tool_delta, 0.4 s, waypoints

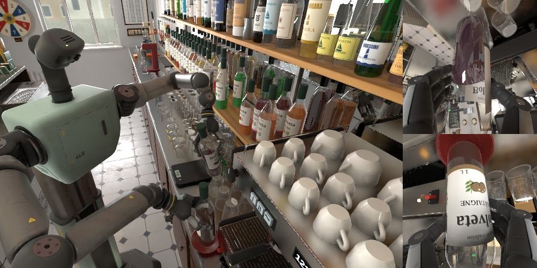R 23 698 562, 82 57 8, -10 0 99, 62, tips 0 -42 145, 23 39 147, 0 37 147, -23 30 146. L 35 559 775, 4 80 -61, 96 -19 -19, 62, tips 0 41 144, 23 -38 146, 0 -38 146, -23 -38 146. Camera 850, 0 52 86, 100 0 0

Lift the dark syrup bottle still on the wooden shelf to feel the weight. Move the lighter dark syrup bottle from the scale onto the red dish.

R506500506500502499485t500535491i500477496m500478496r500485497 L499500497500500500485t500466490i500521496m500521496r500521496
